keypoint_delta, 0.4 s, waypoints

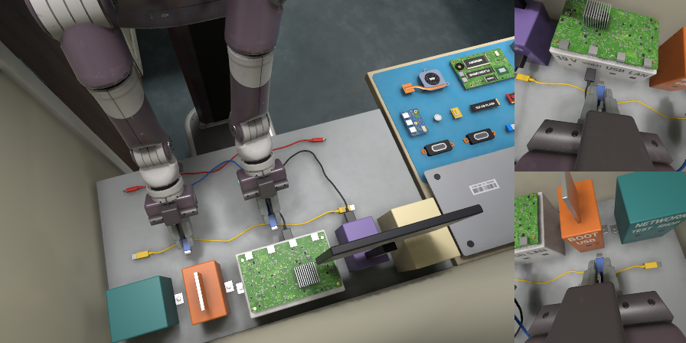R -166 733 116, 15 77 -62, -97 -1 -24, 15. L 21 735 170, 19 76 -62, -96 0 -29, 15. Base. Camera 813, -1 94 35, 100 1 0

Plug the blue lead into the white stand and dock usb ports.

R522517486488499497516500504 L489517476507501504479501494 B500500500
